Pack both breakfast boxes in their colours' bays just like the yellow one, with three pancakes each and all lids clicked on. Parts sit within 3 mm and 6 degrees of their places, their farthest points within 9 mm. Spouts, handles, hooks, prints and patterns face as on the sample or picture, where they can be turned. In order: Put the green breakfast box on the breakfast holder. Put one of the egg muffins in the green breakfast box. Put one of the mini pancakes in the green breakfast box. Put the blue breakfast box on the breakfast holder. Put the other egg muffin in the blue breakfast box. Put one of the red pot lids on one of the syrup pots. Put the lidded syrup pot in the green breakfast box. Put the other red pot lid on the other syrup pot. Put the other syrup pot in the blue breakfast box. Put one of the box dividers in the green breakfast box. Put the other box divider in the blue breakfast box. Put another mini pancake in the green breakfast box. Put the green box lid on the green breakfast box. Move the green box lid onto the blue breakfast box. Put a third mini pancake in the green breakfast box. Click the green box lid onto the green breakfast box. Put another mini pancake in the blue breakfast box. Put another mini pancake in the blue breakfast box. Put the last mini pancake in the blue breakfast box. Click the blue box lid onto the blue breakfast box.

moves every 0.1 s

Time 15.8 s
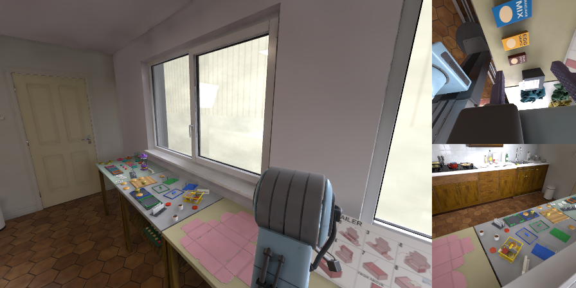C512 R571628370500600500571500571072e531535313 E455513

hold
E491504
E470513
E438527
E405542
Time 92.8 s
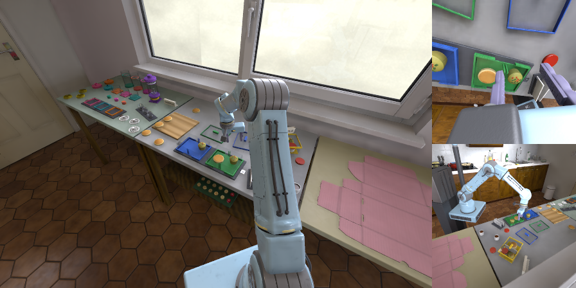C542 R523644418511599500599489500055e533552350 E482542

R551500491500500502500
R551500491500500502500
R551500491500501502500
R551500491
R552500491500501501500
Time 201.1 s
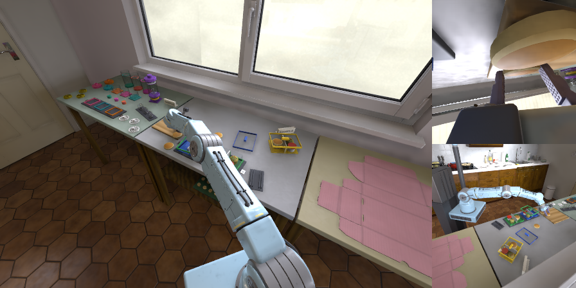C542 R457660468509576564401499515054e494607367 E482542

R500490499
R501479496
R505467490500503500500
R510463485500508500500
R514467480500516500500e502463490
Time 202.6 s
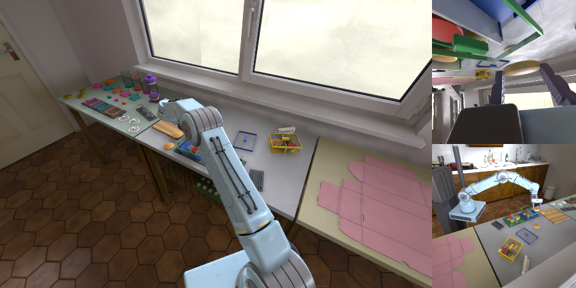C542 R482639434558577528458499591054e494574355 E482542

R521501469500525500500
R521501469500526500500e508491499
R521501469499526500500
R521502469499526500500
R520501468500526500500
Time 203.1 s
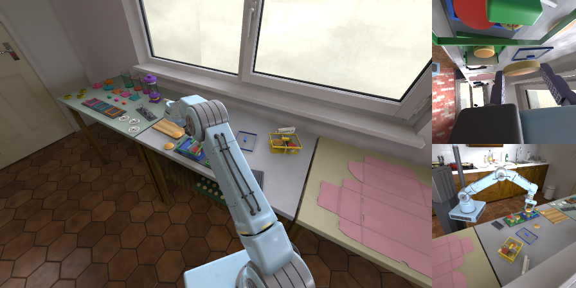C542 R494640417564577498504499600054e498568353 E482542

R520503469500526500500
R519505470499526500500
R517510471499525500500
R515513474500523501500
R509515484500514501500
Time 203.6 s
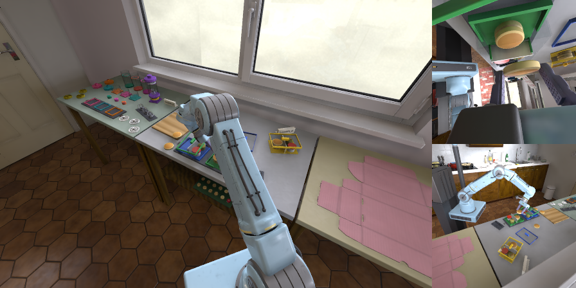C542 R503643401556577470548499588054e504563353 E482542

R505515493500506500500
R501512498499502500500
R501506499
R500501500500500500500
hold
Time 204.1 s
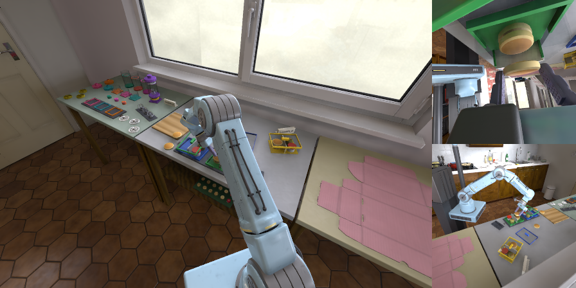C542 R505648399554577466553500585054e505565354 E482542

R500500500
hold
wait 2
R500502501
R500506501
R500511500
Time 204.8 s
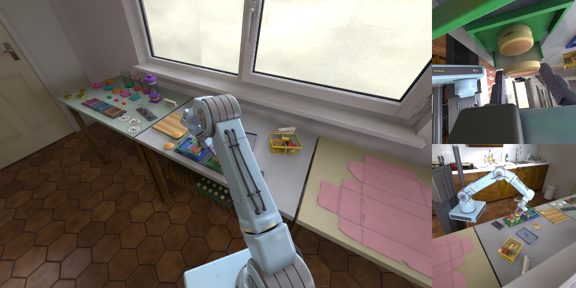C542 R505649399554577466553500585054e505565355 E482542

R500515500
R500514500
R500510500501500500500
R500506500
R500504500
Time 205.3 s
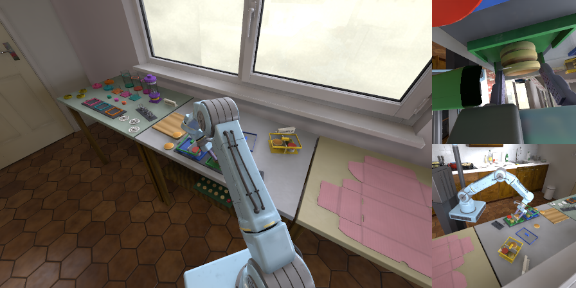C542 R505655399554577467553499585054e504568357 E482542

hold
R500500500500500500503
R500500500
hold
hold
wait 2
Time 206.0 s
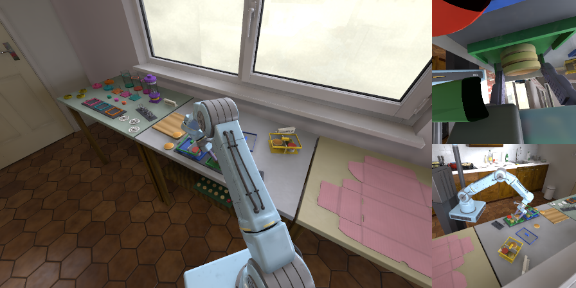C542 R505656399554577467553499585057e504569357 E482542

R499499499500500500503
R499496498
R499487498499500500500
R499478500500502500466
R497471501502508503500
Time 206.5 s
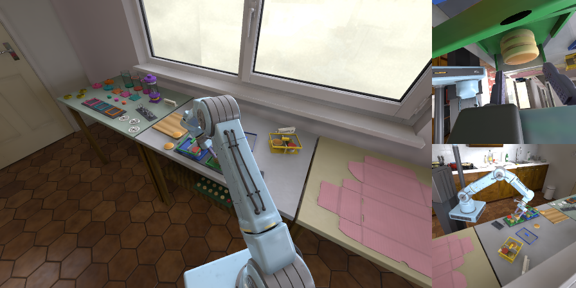C542 R504649399553577466555499583056e505566355 E482542

R495467502505516507500
R490469506507523509500
R484475510509527509500
R479483515510528508500
R477487518511528508500
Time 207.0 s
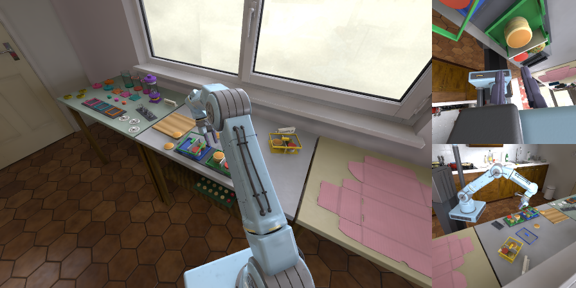C542 R496635404523589462586499551026e510560353 E482542

R475493520512527507500
R474497521512527505500
R474499522513528504500
R475501523513527502500
R475501523514528501500
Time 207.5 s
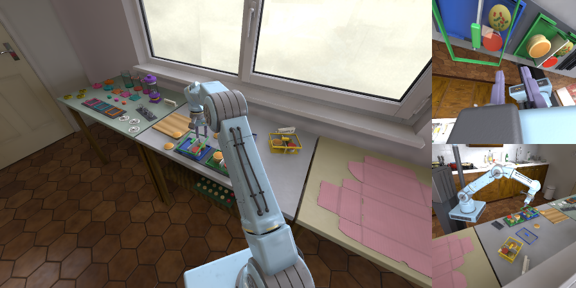C542 R482634416501598479600500502026e509562353 E482542

R475504522513527500500
R477505521513526499500
R480508520512525497500
R487511514509518497500
R493511507505510499500
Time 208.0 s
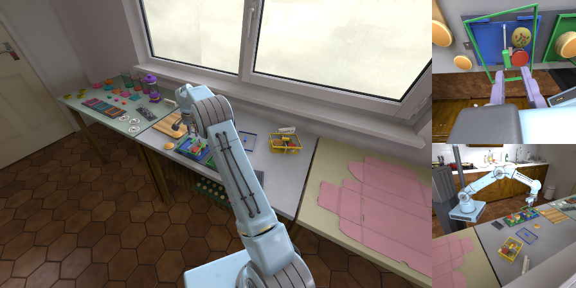C542 R473638425499600499592500462026e500565352 E482542

R498508503502504500500
R499504501501502500500
hold
hold
hold
hold
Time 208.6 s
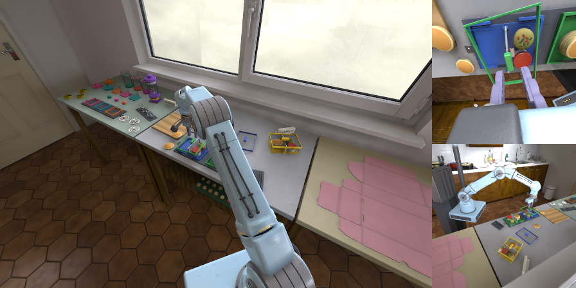C542 R472640426499600500591501459026e499566353 E482542

R501508500
R501516499
R501520499
R501518499
R502512499
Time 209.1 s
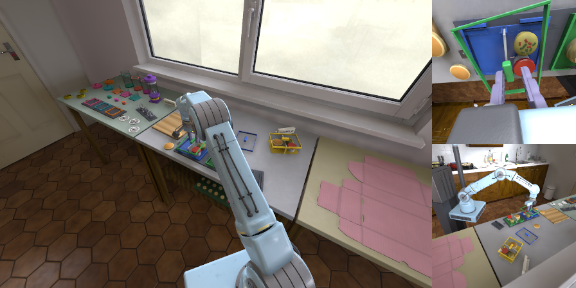C542 R473648425499600500591501459026e499568354 E482542

R502505499
hold
hold
R500500500500500499473
hold
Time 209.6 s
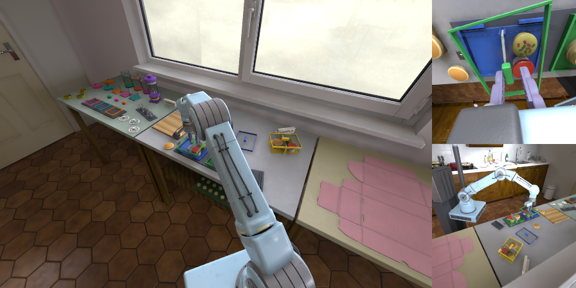C542 R473648425500600500591500459021e499568354 E482542

hold
hold
hold
hold
hold
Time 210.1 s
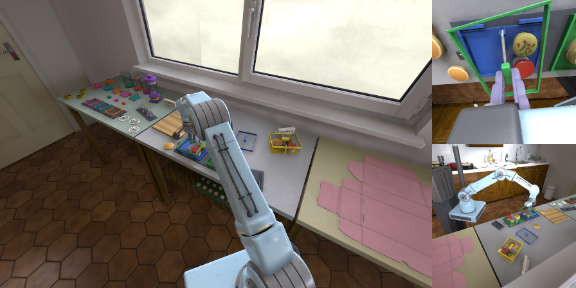C542 R473648425500600500591500459012e499568354 E482542

hold
R501491500500496500500
R503482498500492500500
R512478492501484499500
R521480486501476499500
